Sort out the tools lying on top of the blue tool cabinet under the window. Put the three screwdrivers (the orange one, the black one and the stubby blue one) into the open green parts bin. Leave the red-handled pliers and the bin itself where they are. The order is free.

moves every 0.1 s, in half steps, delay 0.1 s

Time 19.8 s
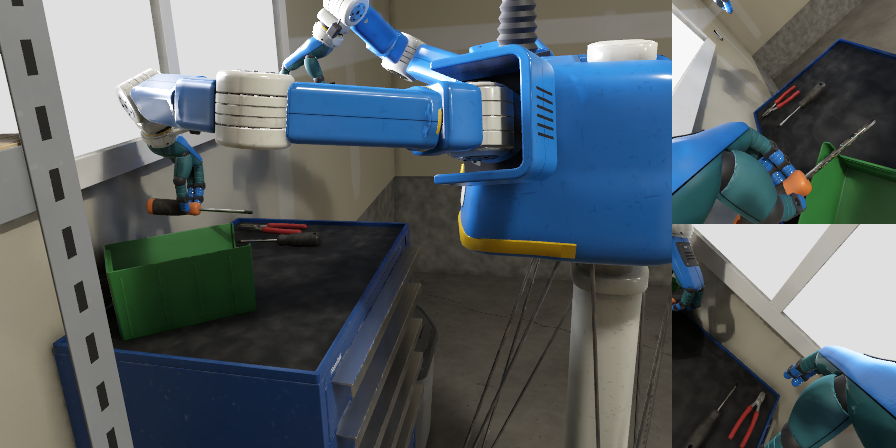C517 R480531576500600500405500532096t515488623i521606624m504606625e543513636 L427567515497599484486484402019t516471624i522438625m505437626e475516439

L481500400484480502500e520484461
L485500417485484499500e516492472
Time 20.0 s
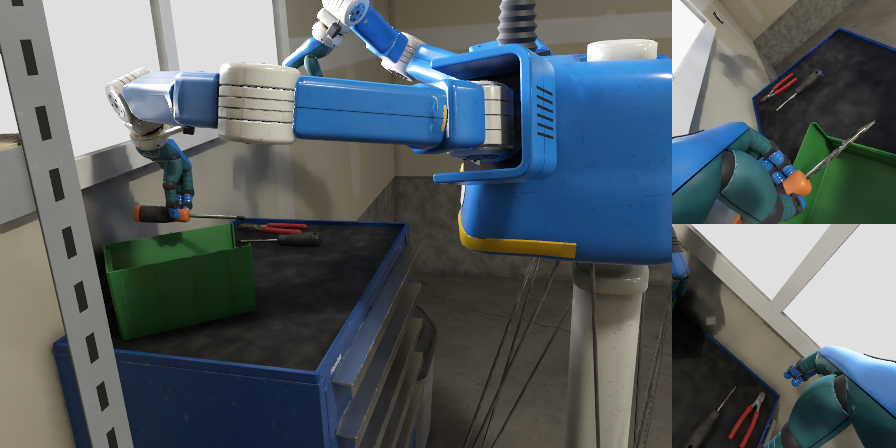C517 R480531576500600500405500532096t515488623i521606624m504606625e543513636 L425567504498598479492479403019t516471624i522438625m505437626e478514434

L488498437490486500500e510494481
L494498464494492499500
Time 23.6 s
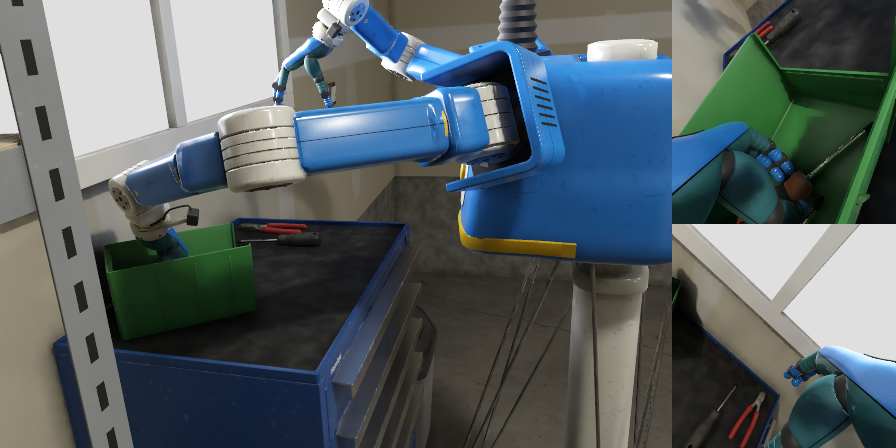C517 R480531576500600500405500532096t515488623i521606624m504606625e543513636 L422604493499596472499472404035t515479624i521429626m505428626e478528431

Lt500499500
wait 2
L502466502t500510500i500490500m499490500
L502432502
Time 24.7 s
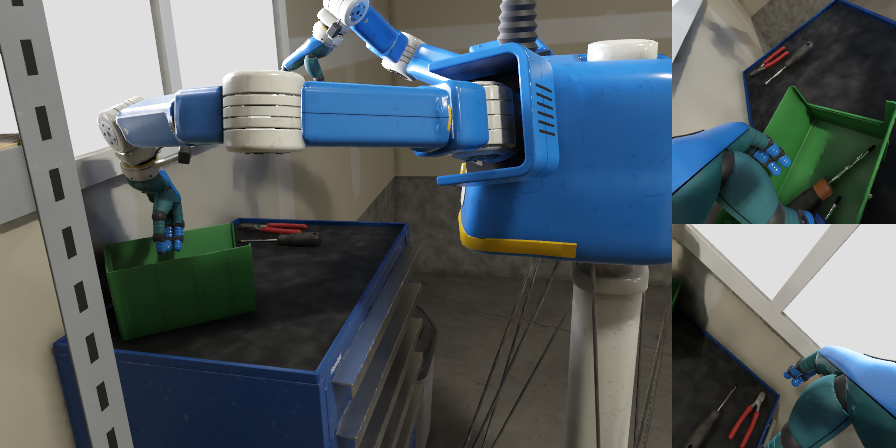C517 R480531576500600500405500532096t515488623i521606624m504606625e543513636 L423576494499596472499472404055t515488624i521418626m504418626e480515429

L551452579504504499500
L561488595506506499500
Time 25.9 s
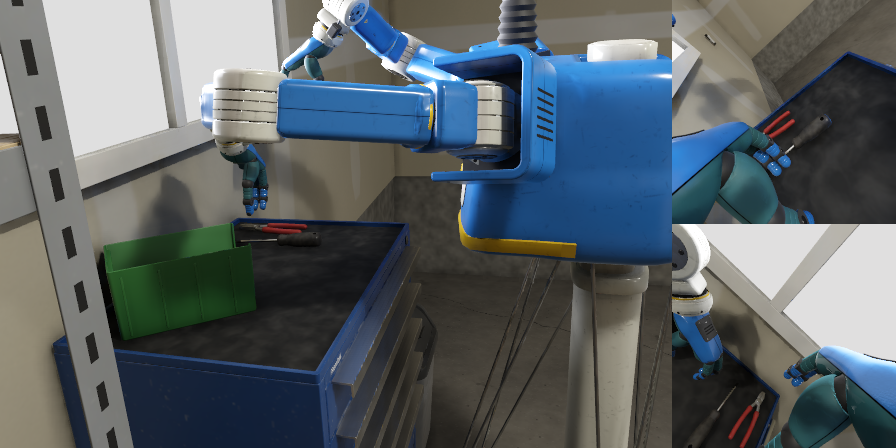C517 R480531576500600500405500532096t515488623i521606624m504606625e543513636 L455579547498599488485488402055t515488624i521418626m504418626e472517451

L560542591512510497500
L557540586512510499500
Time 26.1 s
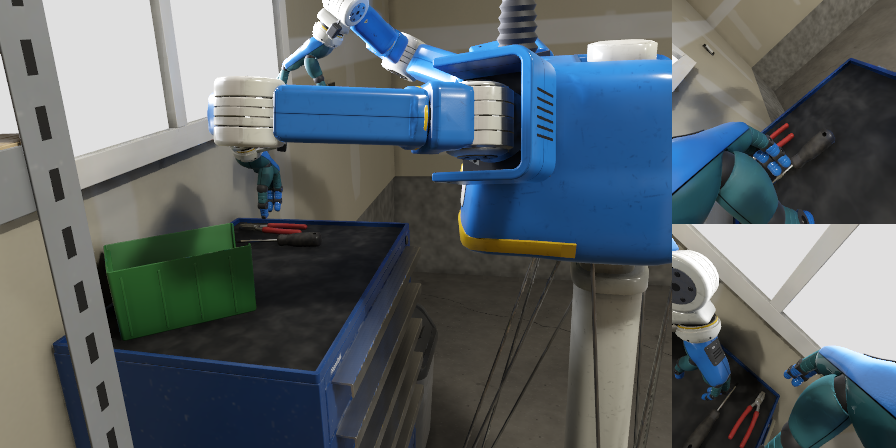C517 R480531576500600500405500532096t515488623i521606624m504606625e543513636 L461583556499600492481492402055t515488624i521418626m504418626e471520457

L548532573510508500500
L540524557508506498500
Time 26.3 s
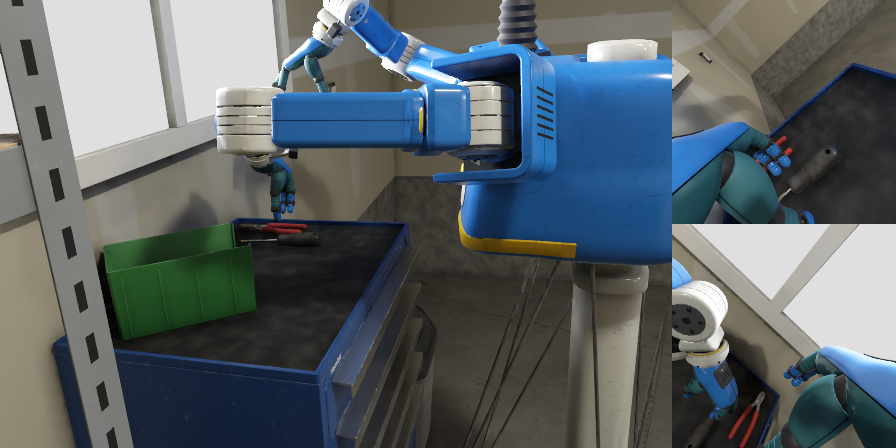C517 R480531576500600500405500532096t515488623i521606624m504606625e543513636 L466587565499600496478496403055t515488624i521418626m504418626e470524464

L524512532506504499500
L510504510
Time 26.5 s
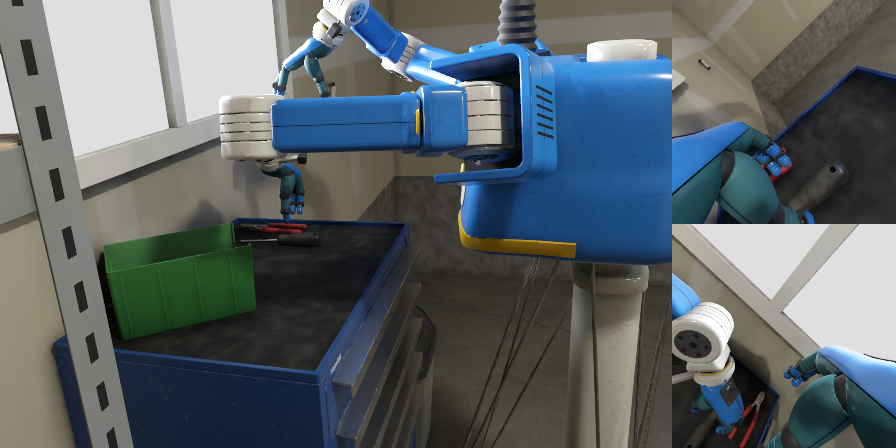C517 R480531576500600500405500532096t515488623i521606624m504606625e543513636 L470590571500600498476498403055t515488624i521418626m504418626e470527469

hold
hold
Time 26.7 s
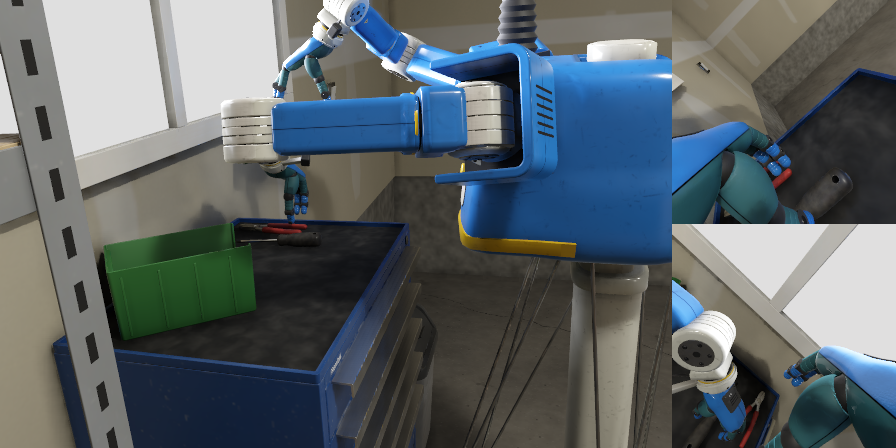C517 R480531576500600500405500532096t515488623i521606624m504606625e543513636 L472591573500600500475500403055t515488624i521418626m504418626e470528470

hold
hold
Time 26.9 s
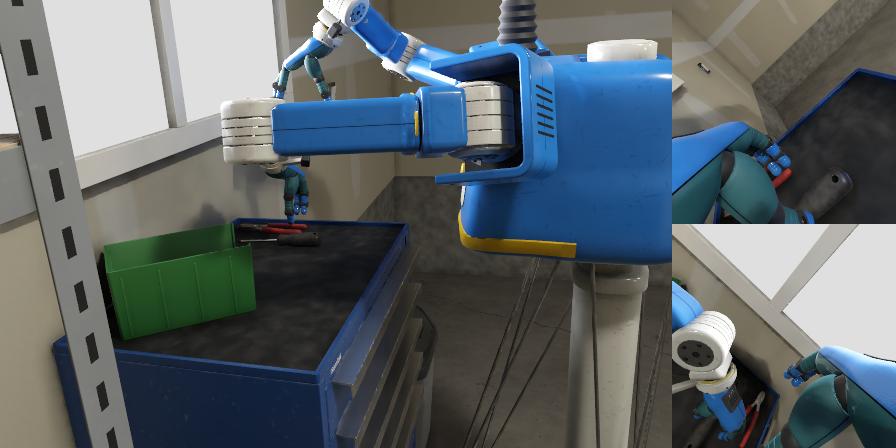C517 R480531576500600500405500532096t515488623i521606624m504606625e543513636 L471591573500600500475500403055t515488624i521418626m504418626e470528469

hold
L501498496
hold
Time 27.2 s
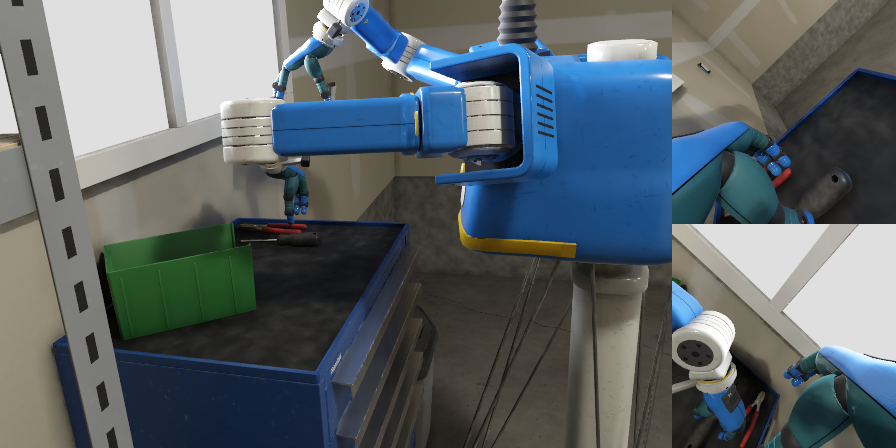C517 R480531576500600500405500532096t515488623i521606624m504606625e543513636 L471591573500600500475500403055t515488624i521418626m504418626e470528469

hold
hold
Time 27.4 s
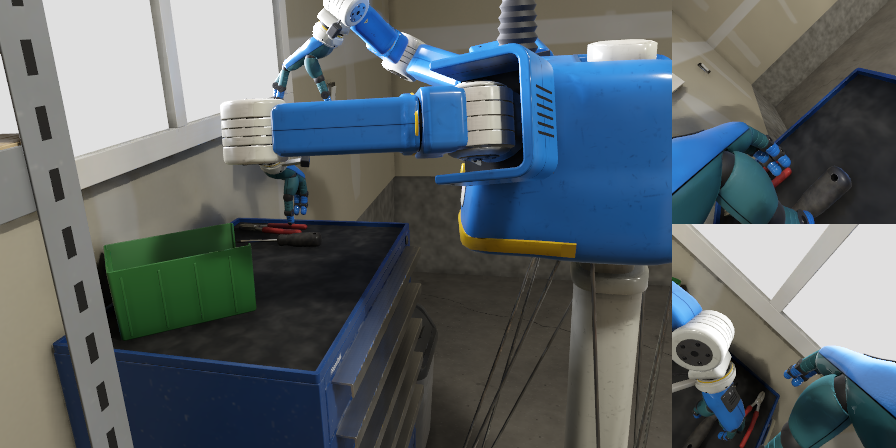C517 R480531576500600500405500532096t515488623i521606624m504606625e543513636 L471591573500600500475500403055t515488624i521418626m504418626e470528469

L502528498e500510508
L502558498500502500500
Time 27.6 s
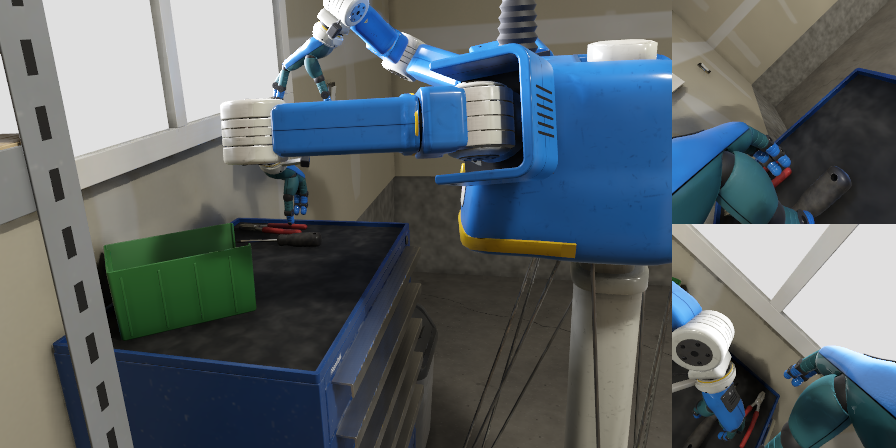C517 R480531576500600500405500532096t515488623i521606624m504606625e543513636 L471591573500600500475500403055t515488624i521418626m504418626e470528469

L503572495
L501560496
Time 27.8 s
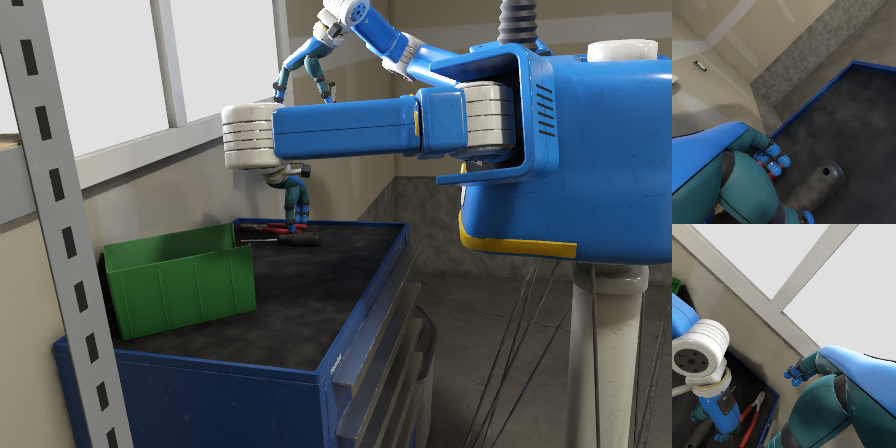C517 R480531576500600500405500532096t515488623i521606624m504606625e543513636 L471599573500600500474500403055t515488624i521418626m504418626e470530470

L502534498
L502512500
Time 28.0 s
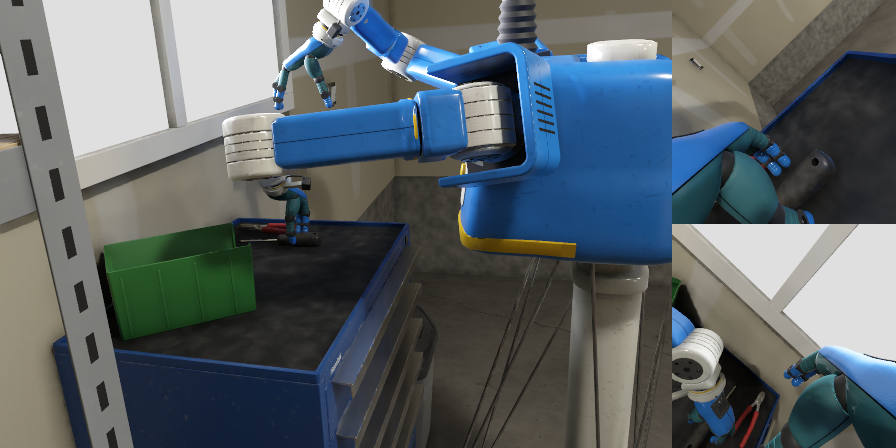C517 R480531576500600500405500532096t515488623i521606624m504606625e543513636 L471604572500600500474500403055t515488624i521418626m504418626e470534470

hold
hold
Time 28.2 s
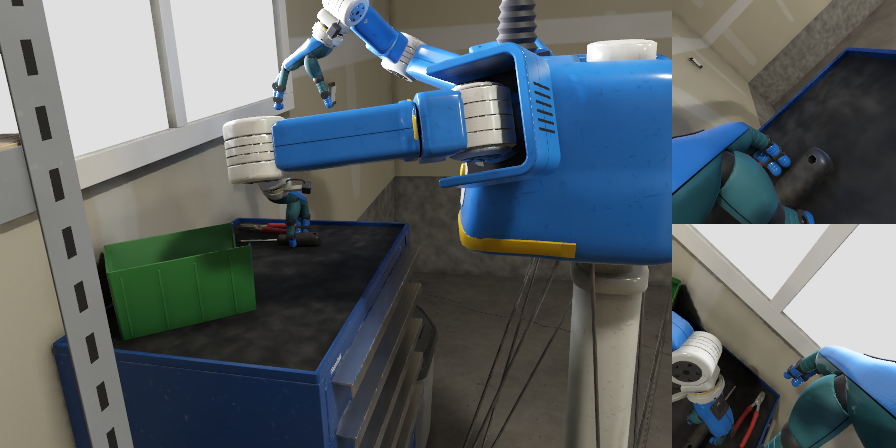C517 R480531576500600500405500532096t515488623i521606624m504606625e543513636 L471605573500600500474500403055t515488624i521418626m504418626e470535471

Lt500487500i500512499m500513499
hold
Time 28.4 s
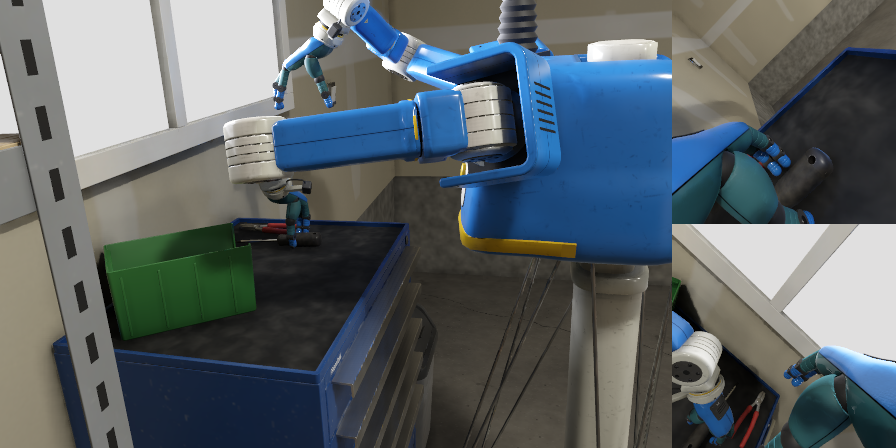C517 R480531576500600500405500532096t515488623i521606624m504606625e543513636 L471605573500600500474500403055t515488624i521419626m504418626e470535471

Lt500488500i500512500m500513500
Lt500490500i500511500m500512500
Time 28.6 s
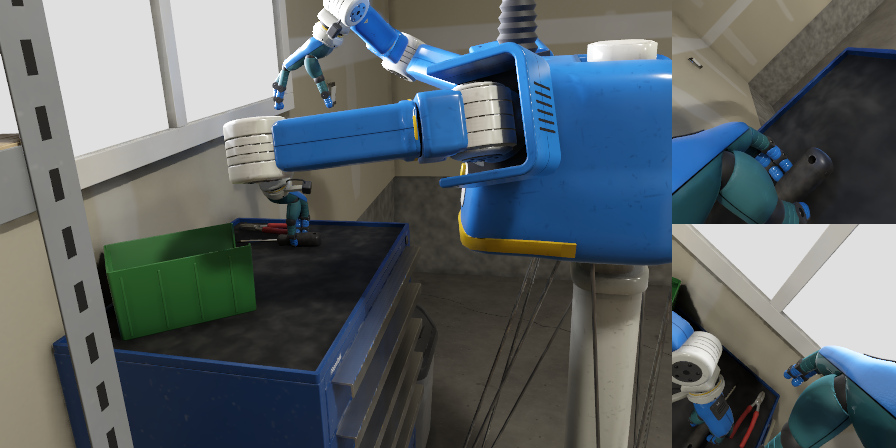C517 R480531576500600500405500532096t515488623i521606624m504606625e543513636 L471605573500600500474500403034t515478624i521429625m504429625e470535471

Lt500491500i500510500m500505500
Lt500496499i499503499m501502499
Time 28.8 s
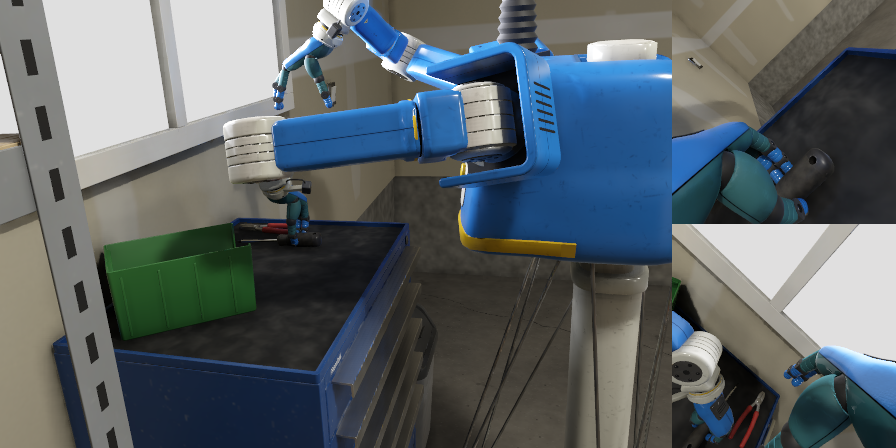C517 R480531576500600500405500532096t515488623i521606624m504606625e543513636 L471605573500600500474500403028t515476625i522432626m504433626e470535471

Lt502481494i499510496m501505497
Lt504468487i499519492m501510495
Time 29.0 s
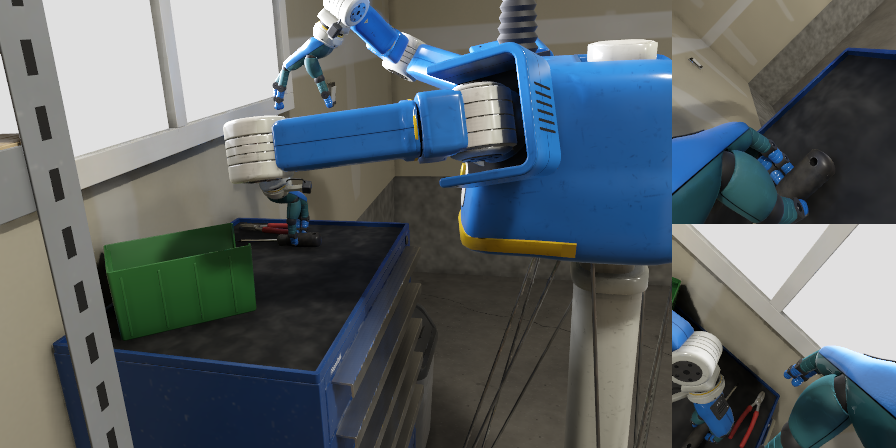C517 R480531576500600500405500532096t515488623i521606624m504606625e543513636 L471605573500600500474500403028t515476625i521433626m504433626e470535471

Lt504465485i499523491m500512495
Lt504465486i499525491m500514495
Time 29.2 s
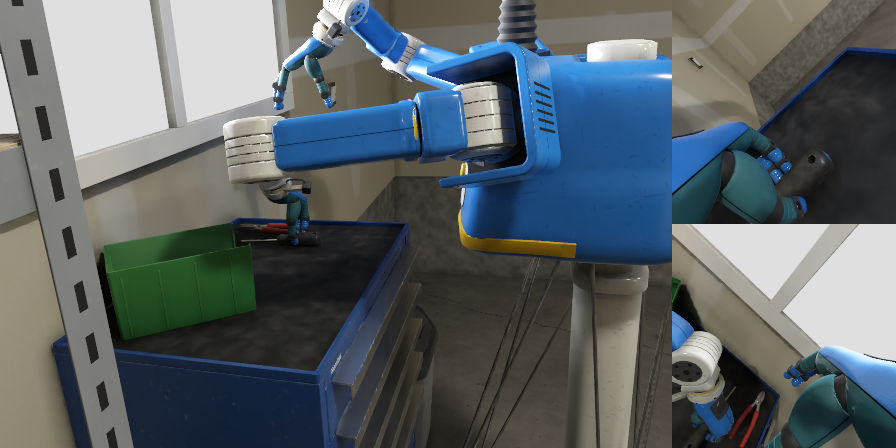C517 R480531576500600500405500532096t515488623i521606624m504606625e543513636 L471605573500600500474500403025t515473624i521433625m504433625e470535471

L503496497
Lt504466486
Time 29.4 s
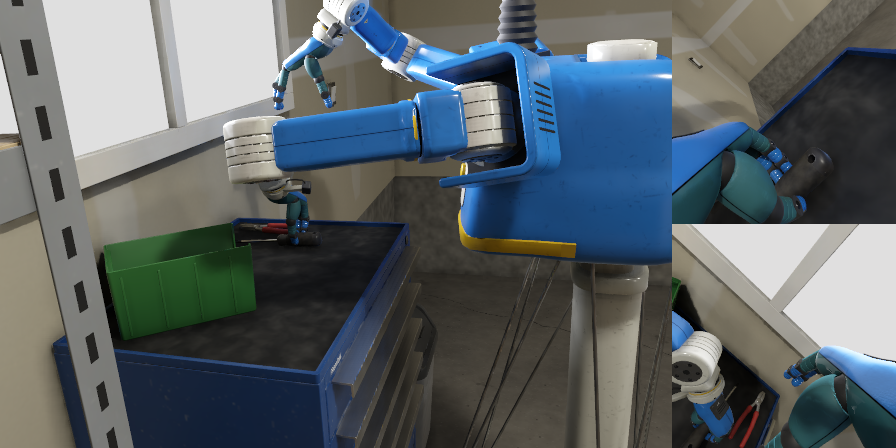C517 R480531576500600500405500532096t515488623i521606624m504606625e543513636 L471605573500600500474500403025t515473624i521433625m504434625e470535471

hold
L502492498
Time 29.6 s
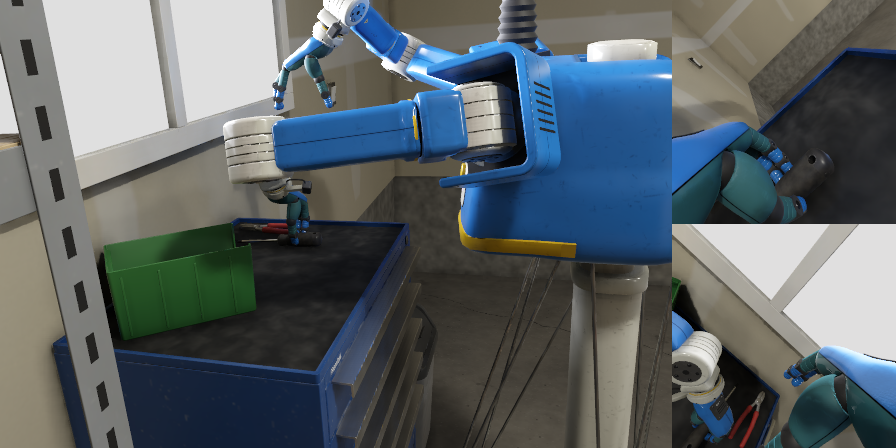C517 R480531576500600500405500532096t515488623i521606624m504606625e543513636 L471605572500600500474500403025t515474624i522433625m504434625e470535471

L502468498
L501438496
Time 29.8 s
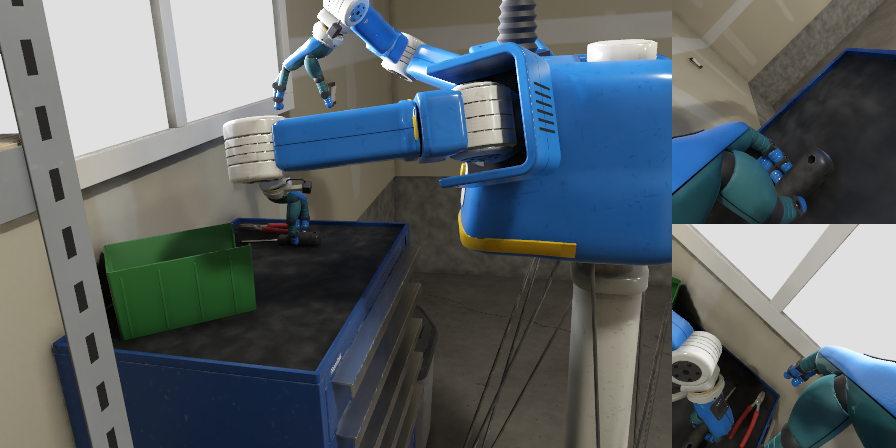C517 R480531576500600500405500532096t515488623i521606624m504606625e543513636 L471605572500600500474500403025t515473624i522433625m504434626e470535470

Re498504500 L498408490e499448486
L496392481498498500500
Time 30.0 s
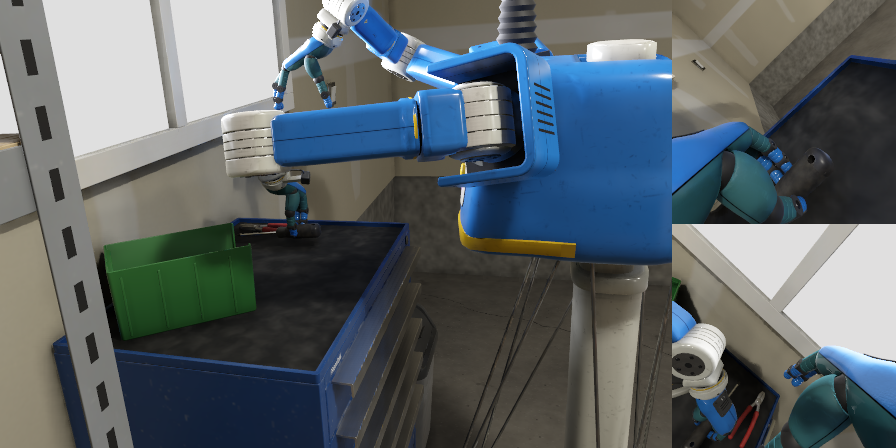C517 R480531576500600500405500532096t515488623i521606624m504606625e543513636 L471598572500600500474500403025t515473624i522433625m504434626e470533470

L485392462498496502500
L479404443496494501500
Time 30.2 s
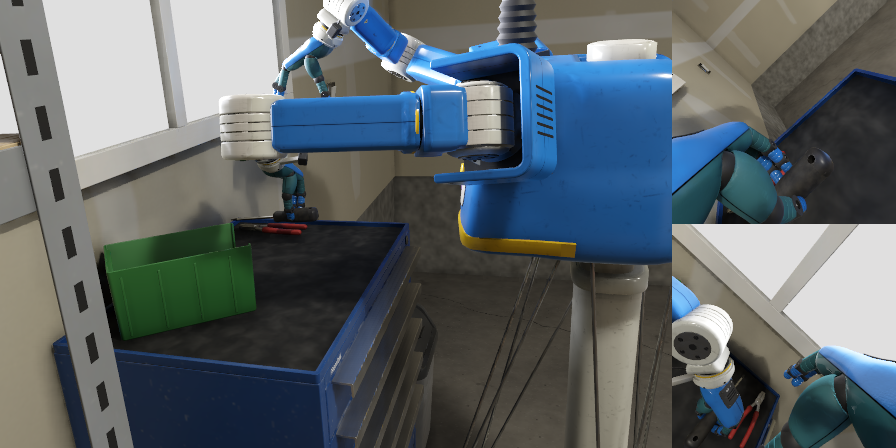C517 R480531576500600500405500532096t515488623i521606624m504606625e543513636 L470587570500600499475499403025t515473624i522433625m504434626e470526468

L468424423496492501500
L461442410496490501500e511470424
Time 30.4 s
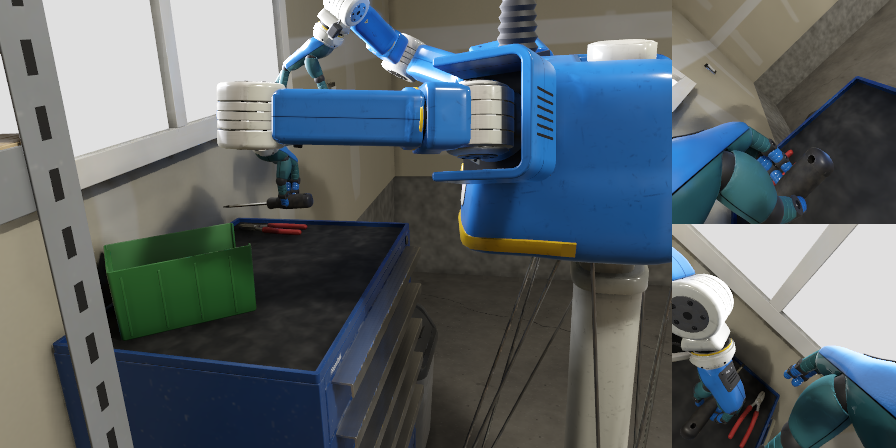C517 R480531576500600500405500532096t515488623i521606624m504606625e543513636 L468579564499600498477498403025t515473624i522433625m504434626e470521462

L455464402494490501500e515476421
L453476396494488501500e517482424
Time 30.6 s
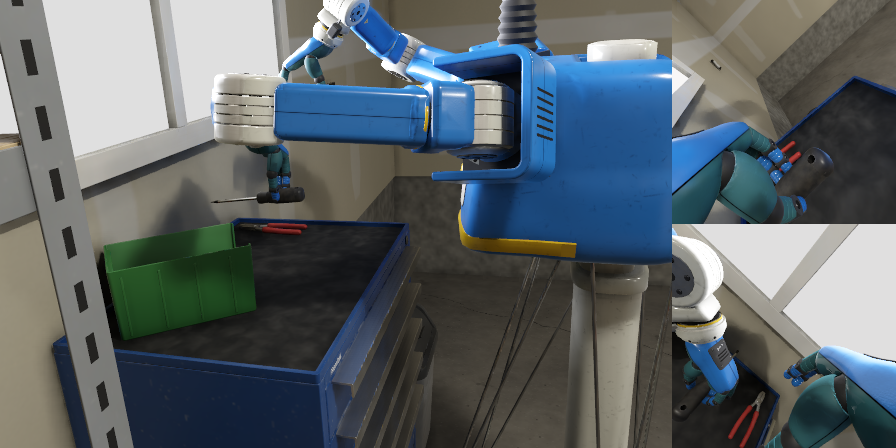C517 R480531576500600500405500532096t515488623i521606624m504606625e543513636 L464574556499600497480497402025t515473624i522433625m504434626e471518455

L453484394494488499500e521488423
L453486396494488499500
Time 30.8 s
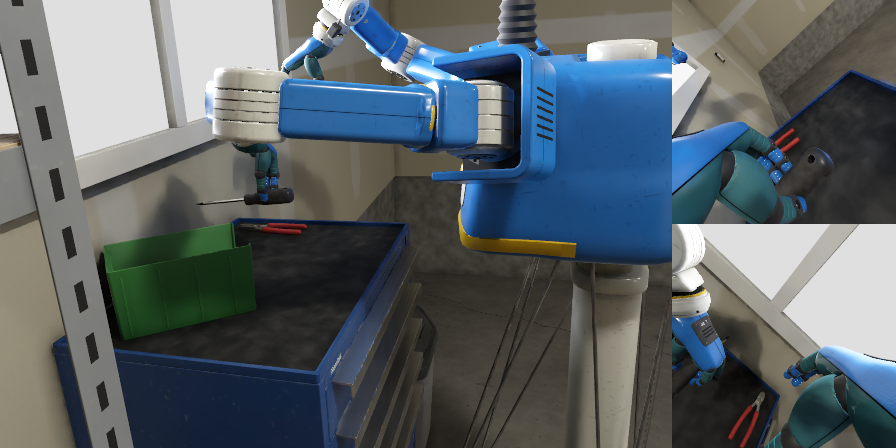C517 R480531576500600500405500532096t515488623i521606624m504606625e543513636 L459572545499600495484495401025t515473624i522433625m504434626e473516447

L454486398494490499500
L454488398494490501500
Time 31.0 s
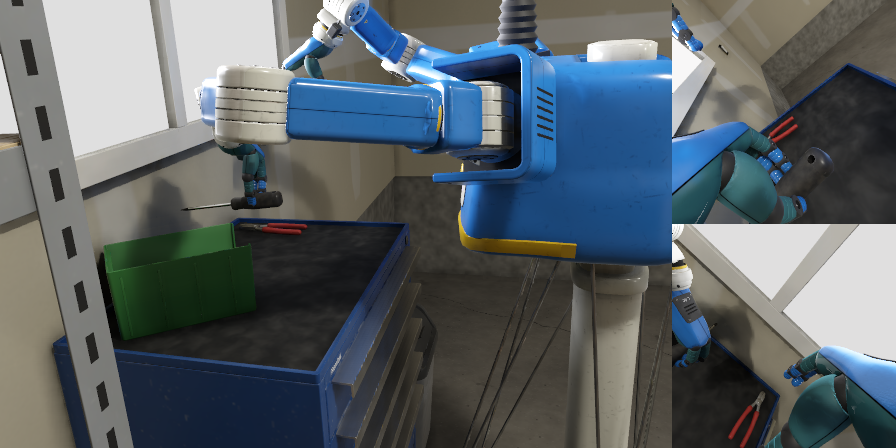C517 R480531576500600500405500532096t515488623i521606624m504606625e543513636 L454571535499600493488493401025t515473624i522433625m504434626e475515439

L453488396494488501500e529492440
L453486396492488502500e531488446
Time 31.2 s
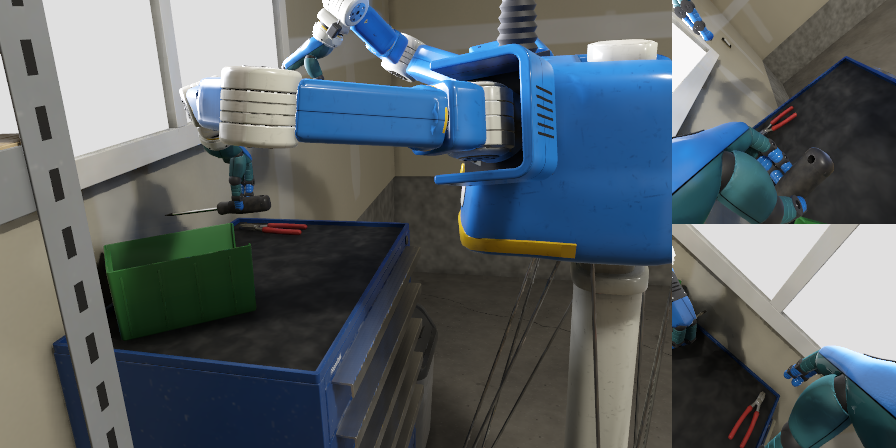C517 R480531576500600500405500532096t515488623i521606624m504606625e543513636 L449570525499600492492491401025t515473624i522433625m504434626e478515432

L454486400494488501500e529488454
L458488405494490499500
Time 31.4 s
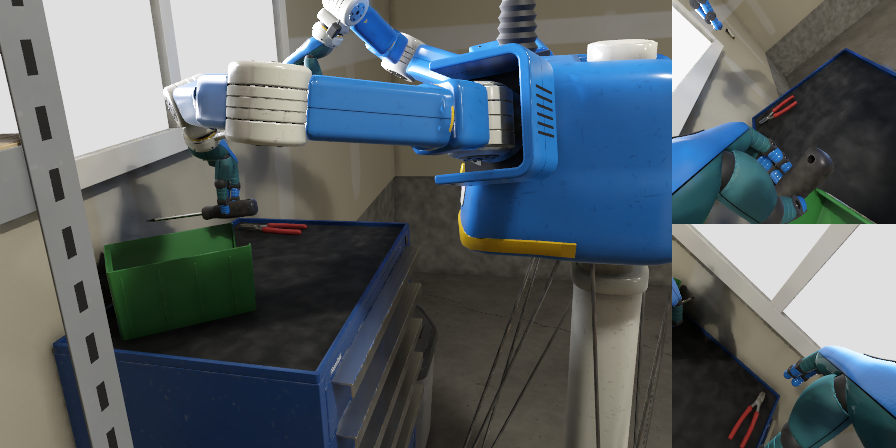C517 R480531576500600500405500532096t515488623i521606624m504606625e543513636 L444569515499599489496489401025t515473624i522433625m504434626e481514426

L465490420494492499500
L474490438496494501500
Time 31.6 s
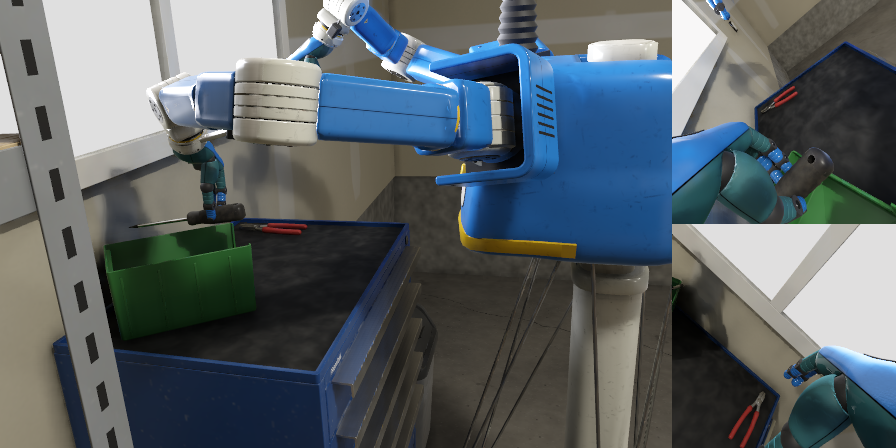C517 R480531576500600500405500532096t515488623i521606624m504606625e543513636 L440568505500599488499488401025t515473624i522433625m504434626e484513422

L486494466
L495494487498498500500
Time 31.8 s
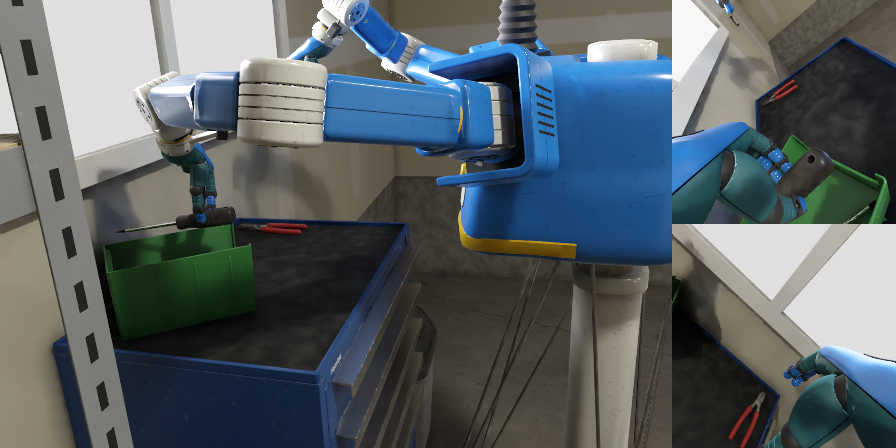C517 R480531576500600500405500532096t515488623i521606624m504606625e543513636 L437568500500599487501487401025t515473624i522433625m504434626e486513419

hold
L503496503
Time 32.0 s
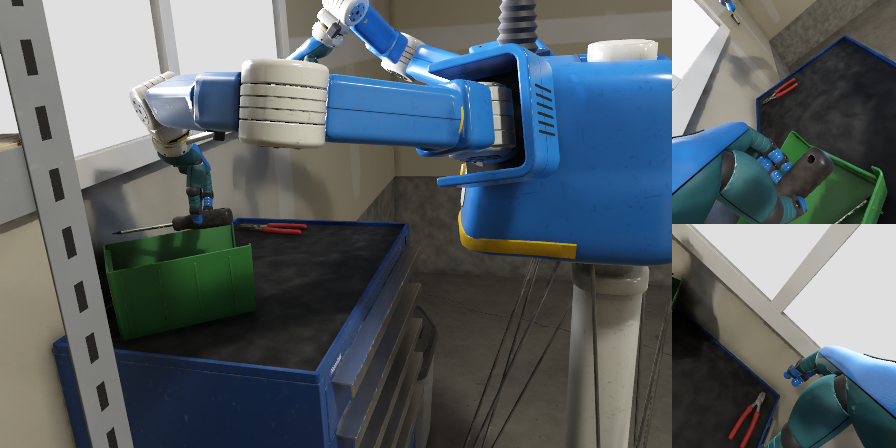C517 R480531576500600500405500532096t515488623i521606624m504606625e543513636 L437568499500599486501486401025t515473624i522433625m504434626e487513419

hold
hold
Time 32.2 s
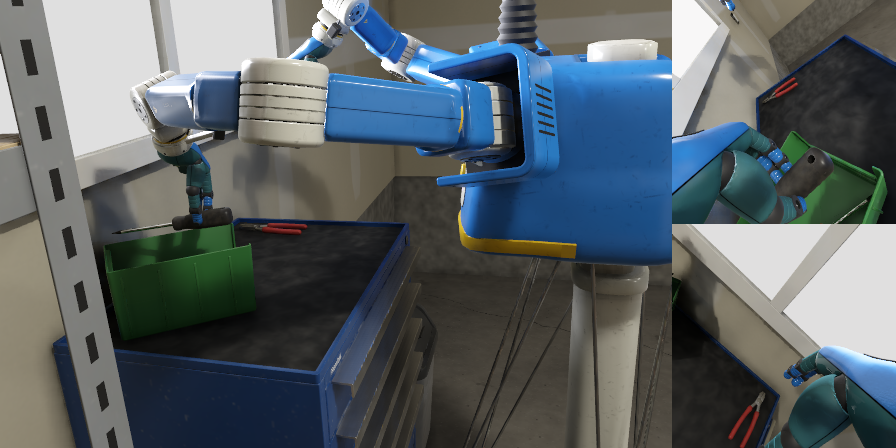C517 R480531576500600500405500532096t515488623i521606624m504606625e543513636 L437568499500599486502486401025t515473624i522433625m504434626e487513419

hold
L505496503
hold
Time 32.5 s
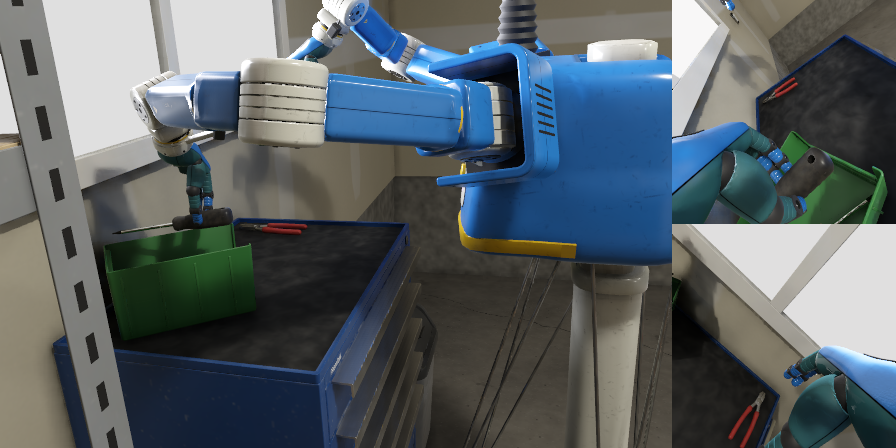C517 R480531576500600500405500532096t515488623i521606624m504606625e543513636 L437568499500599486502486401025t515473624i522433625m504434626e487513419

hold
hold
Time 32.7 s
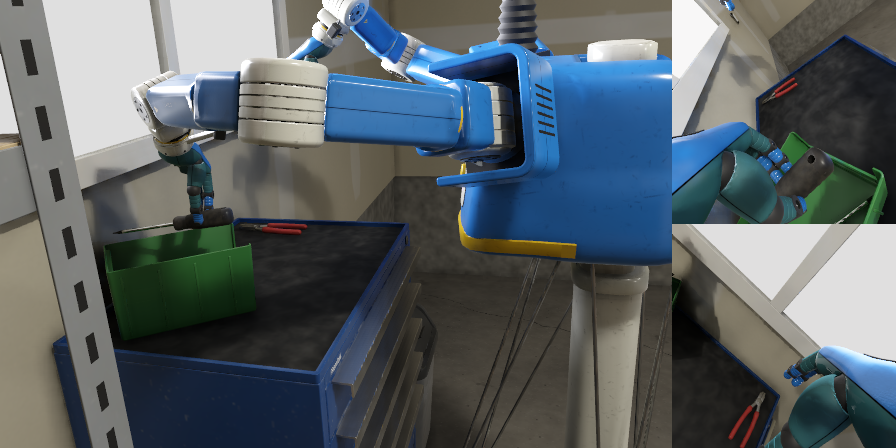C517 R480531576500600500405500532096t515488623i521606624m504606625e543513636 L437568500500599486501486401025t515473624i522433625m504434626e486513419

L502528502500502502500
L502562500
L504596499500502500500t505465486m501514494
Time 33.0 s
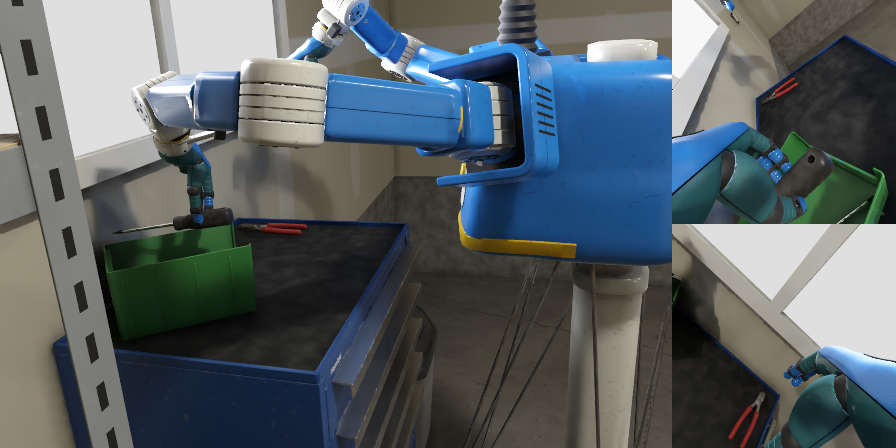C517 R480531576500600500405500532096t515488623i521606624m504606625e543513636 L437569500500599486501486401025t515473624i522433625m504434626e486514419

L502608500e487542507
L502614500e488542509
